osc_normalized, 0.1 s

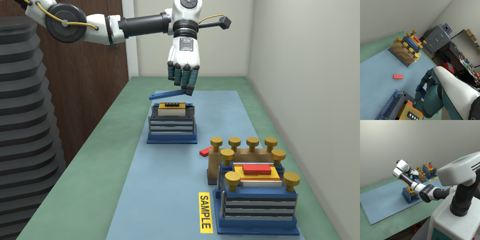R 523 -400 154, -7 6 -100, -29 -96 -4, 6, tips 19 32 107, 18 61 108, 7 45 63, -10 42 56, -22 41 51. Base. Camera 286 -1059 398, 28 87 -41, 95 -32 -1

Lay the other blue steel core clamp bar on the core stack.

[0.005, 0.014, -0.028, -0.013, -0.005, 0.008, 1.00, 0.000, 0.000, 0.000, 0.000, 0.000, 0.000, 0.000, 0.000, 0.000, 0.000, 0.000, 0.000, 0.000, 0.000, 0.000, 0.000, 0.000, 0.000]
